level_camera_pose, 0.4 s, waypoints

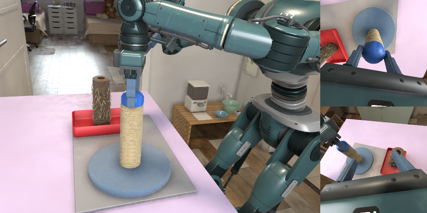R -66 155 783, -54 63 -57, -72 1 69, 90. L -49 241 579, 1 100 0, -3 0 -100, 56. Base. Camera 466, 3 41 91, 100 -8 0
R483539446446563443428501569090 L488560395501600500497500400056 B500500500

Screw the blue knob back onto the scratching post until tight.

L488560395501600499555499417065
